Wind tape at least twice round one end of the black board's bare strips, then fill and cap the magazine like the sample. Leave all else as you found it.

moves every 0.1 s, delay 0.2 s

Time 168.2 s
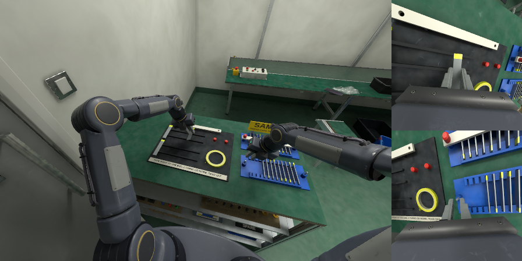C544 R558638349478594527590530468015e594548266 L495642389539592509592462489019e436559321

R450485527492504523500 L542491476484497487500
R455486523493503520500 L529493482489498491500
R467490516494503515500 L516496489493499494500
R479493510496502510500 L509497494496499497500
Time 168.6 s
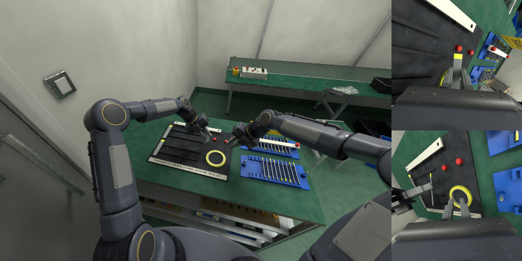C544 R538632359452585521575552459015e595557281 L515639378558581490581442506019e437563325

R488496505498501506500 L504498497
R494497502
R497498501500500501500
L500500499500500499500
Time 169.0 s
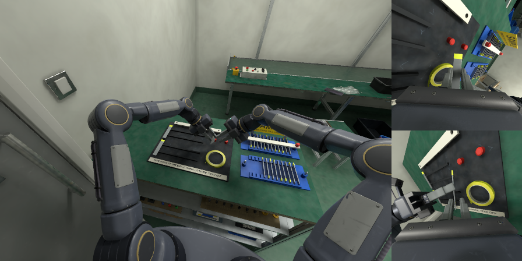C544 R525628366436575516562562452015e595563288 L522637374564575484577437513019e438564326

L500500499
R500499499
hold
hold
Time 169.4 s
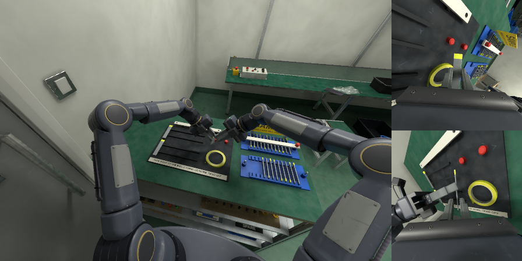C544 R524628367435575516561563452015e595563289 L522637374565574484576436513019e438565326

R496505500
R491510501
R489513501
R490511501501499501485
R494506500
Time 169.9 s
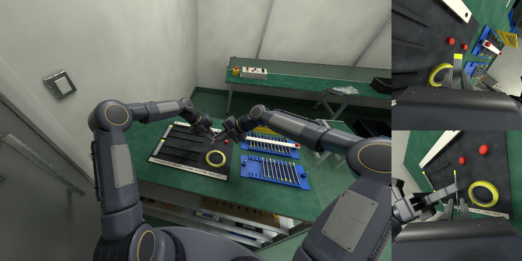C544 R523630367435575516561563452015e594564290 L522637374565574484576436513019e438565326

R498502499
hold
hold
hold
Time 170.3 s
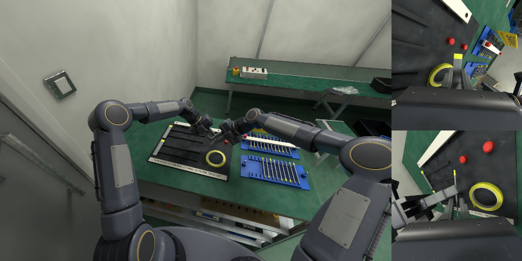C544 R520633368435574516561564453006e593566292 L522637374565574484576436513019e438565326

L500499499500501500510
L500499499500501500508
hold
hold
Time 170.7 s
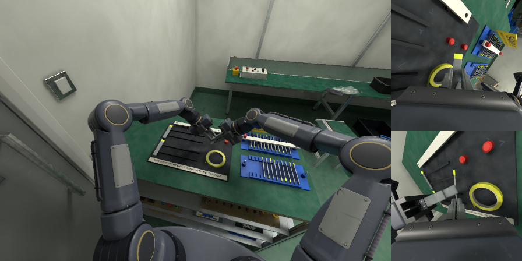C544 R520633368435574516561564452002e593566292 L522637374565575484576437513019e438565326

R501500498500500499500 L498498499500500500500
R508504495501500497500 L490495500501500501500
R519508490502499494500 L480492500503500503500
R535510481505498487500e508487480 L462497499509501507500
